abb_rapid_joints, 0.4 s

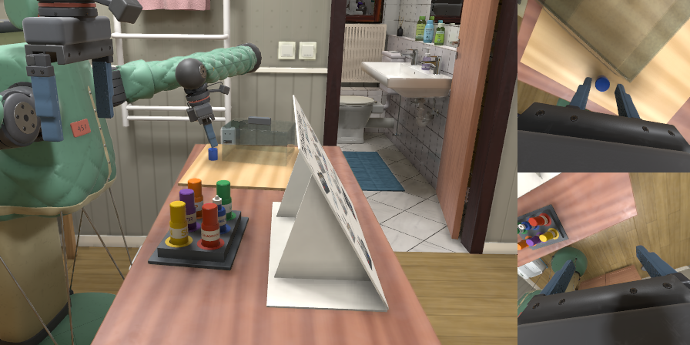R joints 10 113 6 99 116 -102 11, 557 -685 318, 0 0 -100, 0 -100 0, 110. L joints 100 43 -87 143 89 -99 124, 489 109 68, 25 12 -96, 42 -91 0, 43. Torso joints 468. Camera 882 -1205 453, -18 93 -34, 98 19 1
T_ROB_R: MoveAbsJ [10.4,113.2,6.2,98.6,115.7,-102.2,10.6], vmax, fine, tool0;
T_ROB_R: g_MoveTo 110.0;
T_ROB_L: MoveAbsJ [100.4,43.1,-87.4,143.2,88.8,-98.9,124.0], vmax, fine, tool0;
T_ROB_L: g_MoveTo 43.0;
Set_torso [468.1];

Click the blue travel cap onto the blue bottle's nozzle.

T_ROB_R: MoveAbsJ [10.4,113.3,6.2,98.7,115.8,-102.2,10.7], vmax, fine, tool0;
T_ROB_L: MoveAbsJ [100.4,43.3,-87.4,143.2,88.8,-99.0,123.9], vmax, fine, tool0;
